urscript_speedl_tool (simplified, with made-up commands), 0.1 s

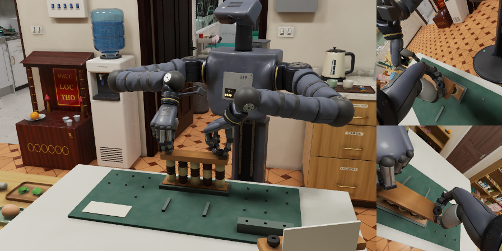R -69 477 1094, 1 100 1, -30 1 -96, 18, tips 13 29 124, 24 63 125, 6 62 124, -10 40 59, -21 40 53. L 96 477 1052, 1 100 -1, 71 -1 -70, 18, tips 17 -30 124, 24 -63 125, 6 -64 125, -9 -40 59, -21 -40 53. Base. Camera 630, -1 35 94, 100 2 0

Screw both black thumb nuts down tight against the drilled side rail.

right: speedl(in_tool([-0.002, -0.002, 0.003, 0.02, -0.06, 1.92]), a=5)
right: rq_move(245)
right: set_thumb([-0.011, -0.011, 0.000])
right: set_index([0.000, 0.000, 0.000])
right: set_middle([0.001, 0.010, 0.007])
right: set_ring([0.000, 0.000, 0.000])
right: set_little([0.000, 0.000, 0.000])
left: speedl(in_tool([-0.001, 0.000, -0.008, 0.01, 0.00, 1.93]), a=5)
left: rq_move(246)
left: set_thumb([-0.001, 0.011, 0.000])
left: set_index([0.000, 0.000, 0.000])
left: set_middle([0.000, 0.000, 0.000])
left: set_ring([0.000, 0.000, 0.000])
left: set_little([0.000, 0.000, 0.000])
set_base([0.000, 0.000, 0.00])
